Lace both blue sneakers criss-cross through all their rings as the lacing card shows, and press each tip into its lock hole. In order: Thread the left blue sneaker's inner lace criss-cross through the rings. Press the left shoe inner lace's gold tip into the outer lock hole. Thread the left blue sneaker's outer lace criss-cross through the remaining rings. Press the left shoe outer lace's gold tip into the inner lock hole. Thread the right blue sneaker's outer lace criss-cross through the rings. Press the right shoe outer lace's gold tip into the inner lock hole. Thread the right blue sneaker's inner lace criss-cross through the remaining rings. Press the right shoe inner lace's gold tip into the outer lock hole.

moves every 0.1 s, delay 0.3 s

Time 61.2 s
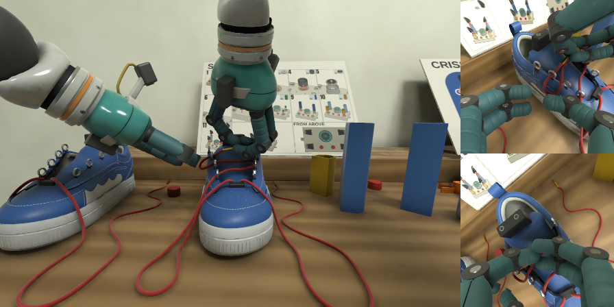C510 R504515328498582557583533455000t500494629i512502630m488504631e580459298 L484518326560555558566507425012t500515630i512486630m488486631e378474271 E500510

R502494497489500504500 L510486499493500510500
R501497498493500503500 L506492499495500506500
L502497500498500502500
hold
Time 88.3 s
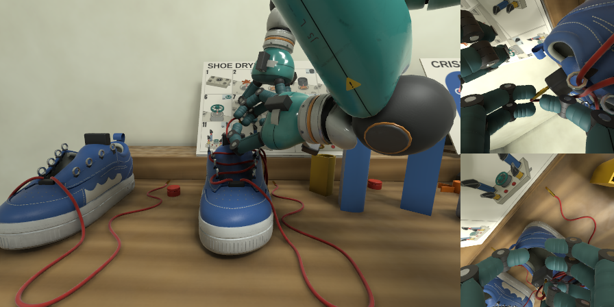C510 R516507352479598503570518431017t500482629i512517630m488517630e581462298 L504504339439504579452578459006t500513629i512489631m488490630e490448282 E500510

hold
L503499496498500502500
L506498492497500505500t500499500m500501500
L506497492495500507500t500496499i500502499m500503499
L503496495494500509500t500498500i500502500m500502500
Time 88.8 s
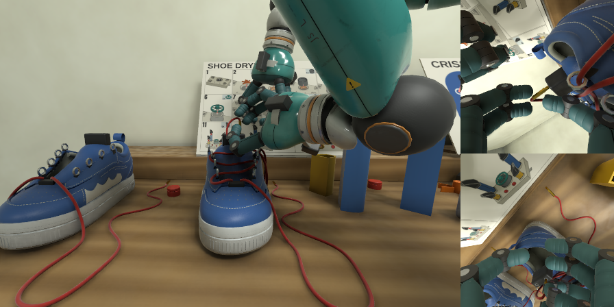C510 R516507352479598503570518431017t500482629i512517630m488517630e581462298 L504504339439504579452577459010t500515629i512487631m488487631e490448282 E500510

L500494498493500512500t500497499i500503499m500502499
L498494499492500513500t500501501i500500501m500500501
L498494499491500514500t500500501i500500501m500499500
L498494500491500514500
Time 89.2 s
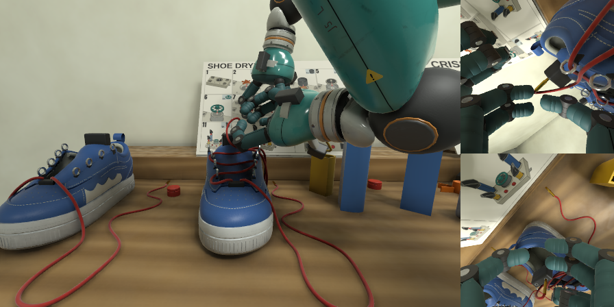C510 R516507352479598503570518431017t500482629i512517630m488517630e581462298 L506503336439503579443567453006t500512629i512488630m488489630e492447280 E500510

L498494500491500514500
L498494499491500514500i500500499
L498494499491500514500
L498493500491500513500m500501500
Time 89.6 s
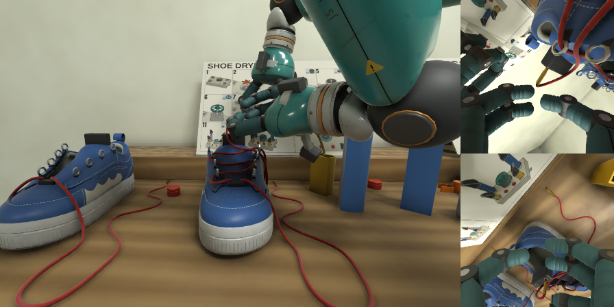C510 R516507352479598503570518431017t500482629i512517630m488517630e581462298 L505500336438500579431547446006t500512630i512489631m488489630e493445279 E500510

L497494502491500513500
L496496504491500514500
L494497507491500514500
L493498509492500512500
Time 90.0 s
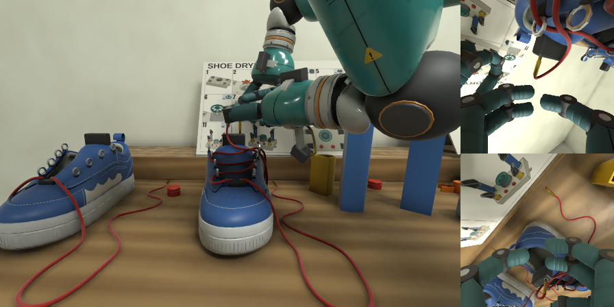C510 R516507352479598503570518431017t500482629i512517630m488517630e581462298 L504497336439499579423524441006t500512630i512489630m488489630e493443278 E500510

L495499507495500507500
hold
L500500500
hold
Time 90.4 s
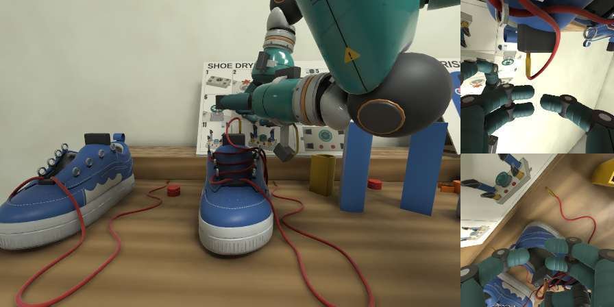C510 R516507352479598503570518431017t500482629i512517630m488517630e581462298 L501496339439497579421502439006t500512630i512489630m488489630e492441278 E500510

hold
L500502500
L499505499
L499506499
L499506499500500501500
L500506500
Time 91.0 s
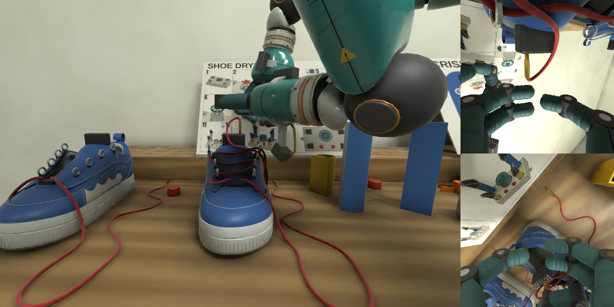C510 R516507352479598503570518431017t500482629i512517630m488517630e581462298 L501496339439497579421501439006t500512630i512489630m488489630e492441278 E500510

L501506500
Li500500501
hold
hold
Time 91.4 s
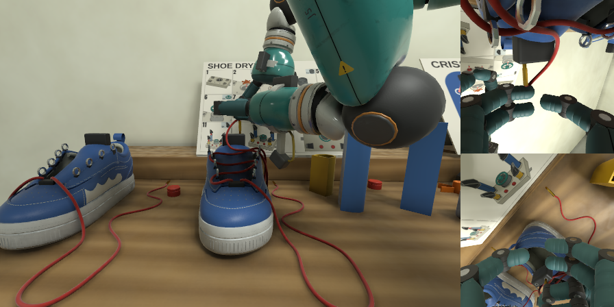C510 R516507352479598503570518431017t500482629i512517630m488517630e581462298 L501498339439496579421500439006t500512630i512489630m488489630e493443278 E500510

hold
hold
hold
hold
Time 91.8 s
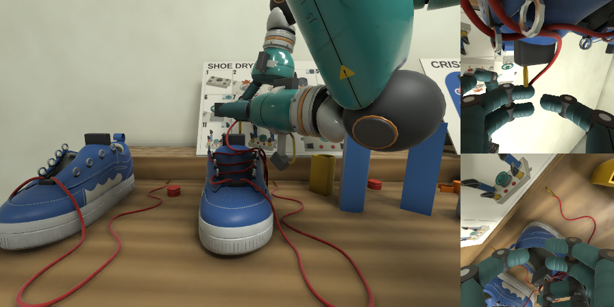C510 R516507352479598503570518431017t500482629i512517630m488517630e581462298 L501499339439496579421500439006t500512630i512489631m488489630e493444278 E500510

Li500501499
hold
hold
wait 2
Li500499500
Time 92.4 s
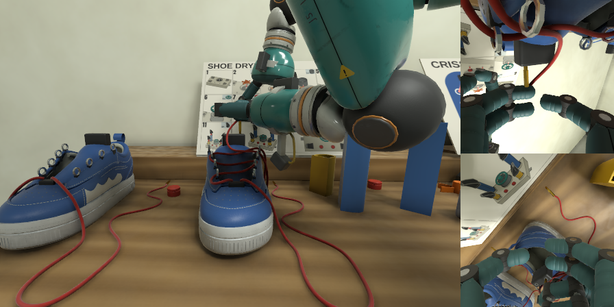C510 R516507352479598503570518431017t500482629i512517630m488517630e581462298 L501499339439496579421500439005t500512630i512490630m488489630e493444278 E500510

hold
L500504501
L501505501
L501506500
L500508500
L500509500
L500509500
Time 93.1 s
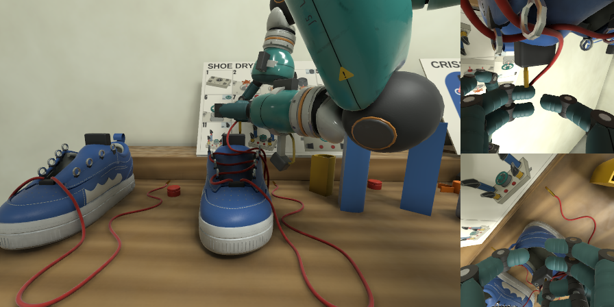C510 R516507352479598503570518431017t500482629i512517630m488517630e581462298 L501499339439496579421501439006t500512630i512489630m488489630e493444278 E500510

L500507500
L500508500
L501508500
L501507499
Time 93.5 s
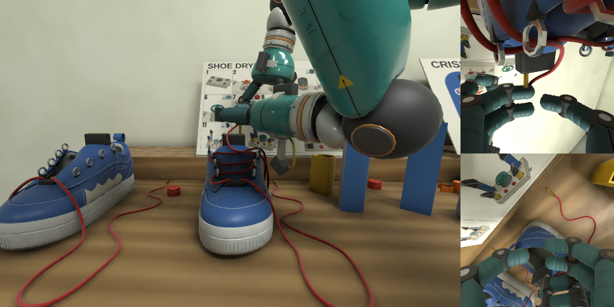C510 R516507352479598503570518431017t500482629i512517630m488517630e581462298 L501501339439496579421501439006t500512630i512489630m488489630e493445279 E500510

L500502499
L500496500
L500490500
L500487500
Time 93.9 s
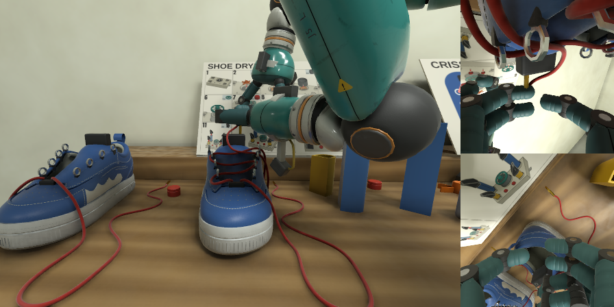C510 R516507352479598503570518431017t500482629i512517630m488517630e581462298 L501501339439496579421501439006t500512630i512489631m488489630e493446279 E500510

L500491500
hold
L500499500
hold
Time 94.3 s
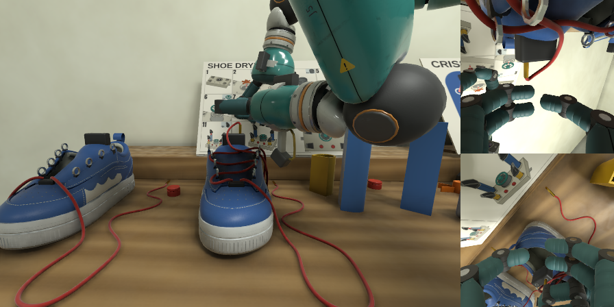C510 R516507352479598503570518431017t500482629i512517630m488517630e581462298 L501497339439497579421500439006t500512630i512489630m488489630e492442278 E500510

hold
hold
hold
hold
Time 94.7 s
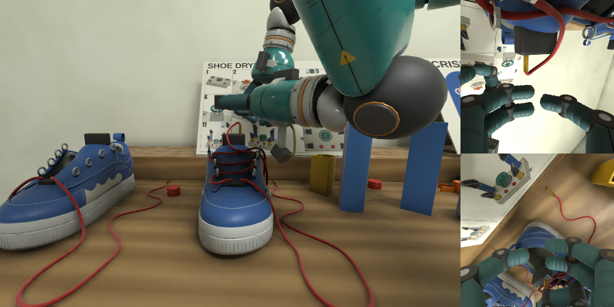C510 R516507352479598503570518431017t500482629i512517630m488517630e581462298 L501496339439497579421500439006t500512630i512489630m488489630e492441278 E500510

hold
hold
R507491500 L503496496496501495500
R514483500t500504500i500496500m500496500 L506492492493501490500t500504500i500496500m500495500
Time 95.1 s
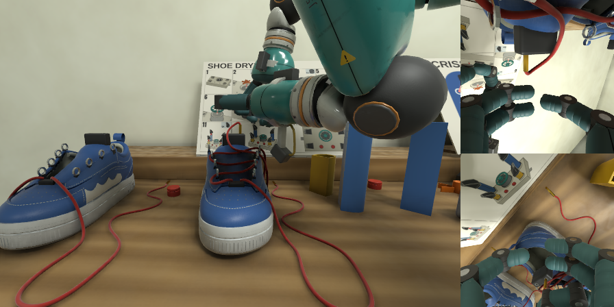C510 R516507352479598503570518431017t500482629i512517630m488517630e581462298 L501496339439496579421500439006t500512630i512489630m488489630e492441278 E500510

R516480499t500502500i500499500m500499500 L506490490492501487500t500506500i500494500m500494500
R515485499500499499500t500504498i500497499m500497499 L505492491491502487500
R510495500500498498500t500500499i500499500m500499500 L501494493490502487500
R506505500500498497500t500503499i500497499m500497499 L497497494490502487500
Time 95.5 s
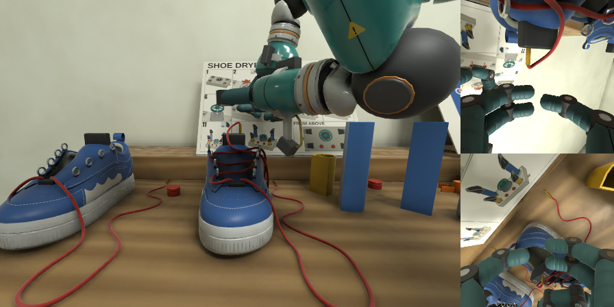C510 R519503352479598503570518431016t500483629i512516631m488516630e582460297 L503495337440505580420503440007t500513630i512488630m488489630e490437277 E500510

R505510500499497496500t500499501i500499500m500500501 L494499494490502486500m500499500
R505511499499497496500t500503499i500497499m500498499 L494499494489501485500
R504511499500497496500t500500501i500499500m500500501 L495499495489501485500e463490511
R504511500500497496500t500503499i500497499m500497499 L495499495489502486500e459497515
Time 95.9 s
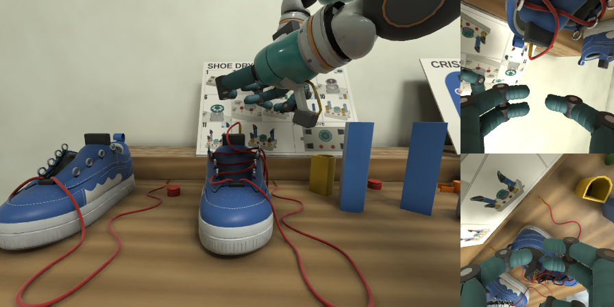C510 R523501352481598503572516433011t500486628i512513630m488513630e584459297 L503493334446528579419510442017t500518630i512483630m488484630e480428278 E500510

R504511500500497496500t500499501i500501501m500500501 L494499495490502486500e460497512
R505511499499497496500 L493499495490502486500
R504510499499497496500 L494498495490502486500
R504511499500497496500 L494500495489502486500
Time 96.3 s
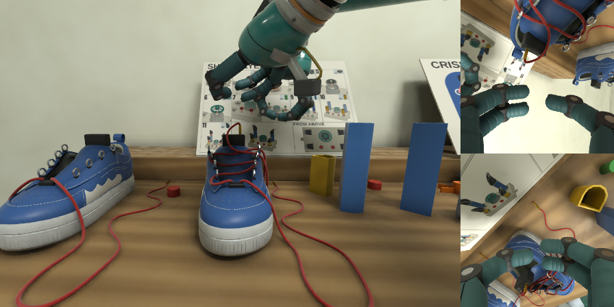C510 R526506352487599502576511436008t500487629i512511630m488512630e584460297 L501493331457551574421519442018t500518630i512483631m488483631e464423283 E500510

R504510499500497496500 L494499495489502485500
R505510499500497496500 L494499495490501486500
R504511499499497496500 L494500495490501486500
R504511500499497497500 L494501495489502486500
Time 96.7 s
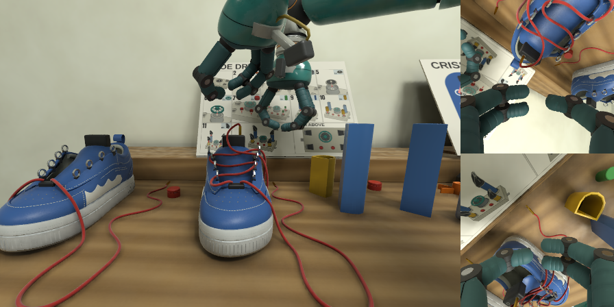C510 R528511351493600500579506440009t500486629i512512630m488512631e583462297 L499493329472570566424526441018t500518630i512483631m488483631e448422285 E500510

R503513500500498497500 L495502495489502485500
R501515500 L496504495490502485500
R499517500500499499500 L497506495490502486500
R498518500 L498508495489502486500
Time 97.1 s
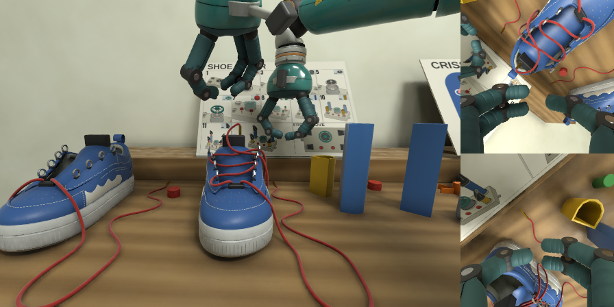C510 R530515351498600499582501443009t500486629i512512630m488512631e582463298 L497493326491583555429533438018t500518630i512483631m488483631e432424286 E500510

R498519500 L499510495489502486500
R497519500 L499510495490502485500e473515497
R497519500 L499509494490502485500
R498518499 L498508495490502487500
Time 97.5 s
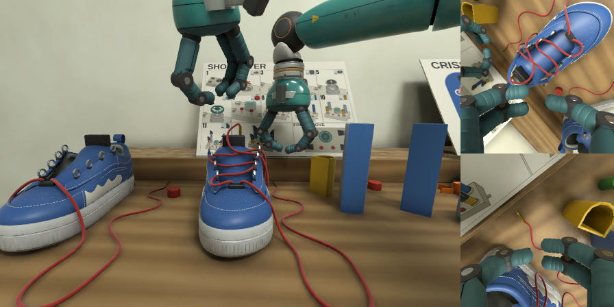C510 R530523351500600499583499444009t500486629i512512630m488512631e582467298 L496496323511591541434538435018t500518630i512483631m488483631e418430286 E500510

R499511500 L499506497494501492500
L500503499498500497500
hold
hold
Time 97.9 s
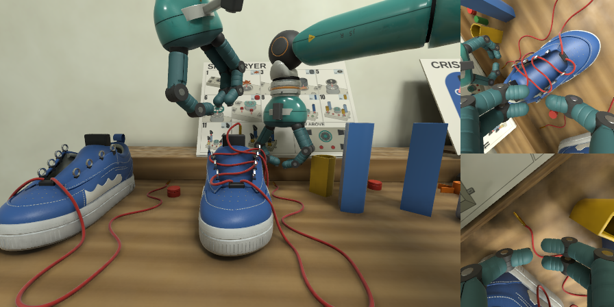C510 R529530351500600499583499444009t500486629i512512630m488512631e582471299 L496500321532591527441541431018t500518630i512483631m488483631e407437285 E500510

R496504512 L500500500494484496500
R493509522500499500500t500502499i500498499m500498499 L500500500488467491500
R494517518t500500501i500500501m500499500 L499500501485460489500e501495498
R498521508t500502499i500499499m500498499 L499500500485460489500
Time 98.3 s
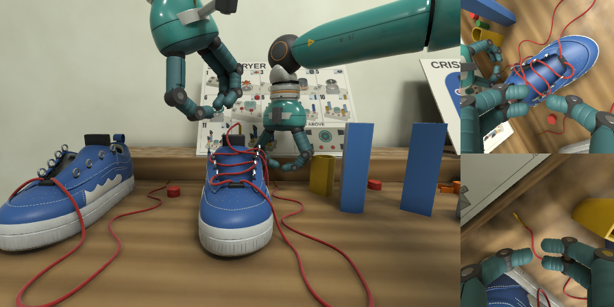C510 R528531351500600499583500444009t500486629i512512630m488512631e582471299 L496500320534591525442541430018t500518630i512483631m488483631e406438285 E500510

R500520502t500503499i500497499m500497499 L501499500485460490500
R499515500501499500500t500501500i500499500m500500501 L501500500485460490500e501495498
R500511500m500501501 L500500500486460489500
R500508500i500501501 L499500500487463490500
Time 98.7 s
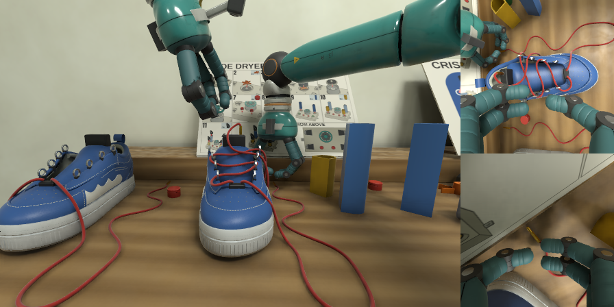C510 R526538358500600499584499445007t500487629i512512631m488511630e574475300 L496501320534591525494529404018t500518630i512483631m488483631e406437284 E500510

R500504500 L500500500491477494500
R500504500
hold
hold
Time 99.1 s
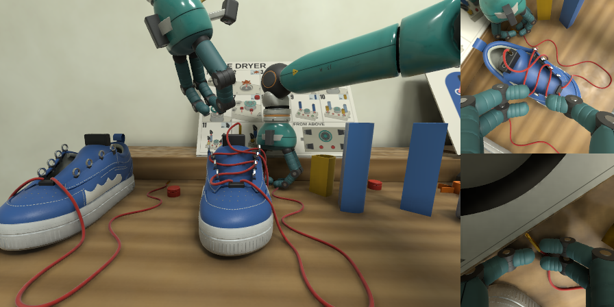C510 R526543358500600500584500446005t500488629i512511630m488511630e573477300 L496500321534591525551505414018t500518630i512483631m488483631e407435283 E500510

R500499500m500502502 L500500500494483496500e501495498
R500496500m500502503 L500500501488466491500
R499497499 L500499501486460489500e502493497
R499501499500499500500 L499500500485461489500
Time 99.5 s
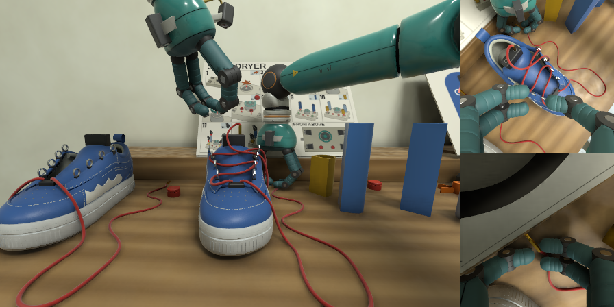C510 R526543358500600500584500446006t500488629i512511631m488510629e573478300 L496500321534591525557501418018t500518630i512483631m488483631e407435284 E500510

R500505499m500499499 L500500499485460489500
R500508499 L500500500486463491500e503493497
L500500500492477494500
R499506500 L500500501497491498500
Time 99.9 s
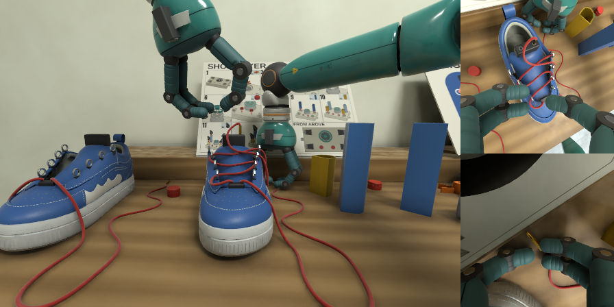C510 R526542358500600500584500446006t500488629i512511631m488512632e574477300 L496500320534591525589477462018t500518630i512483631m488483631e408432282 E500510

hold
Rm500500503
hold
Rt500504500i500495500m500502502
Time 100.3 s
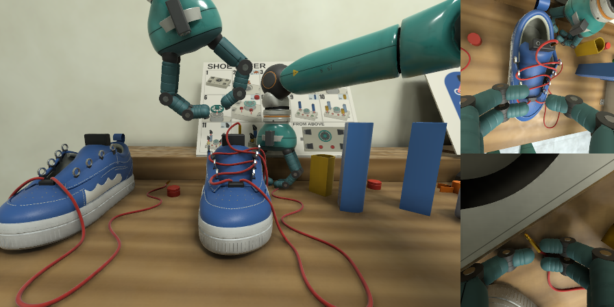C510 R526543358500600500585499447006t500488629i512511630m488511628e574478301 L496500321534591525594465499018t500518630i512483631m488483631e408430282 E500510

hold
Rt500504500i500495500
Rt500504500i500495500m500502502
Ri500495500m500502502
Rt500500499i500499500m500501502
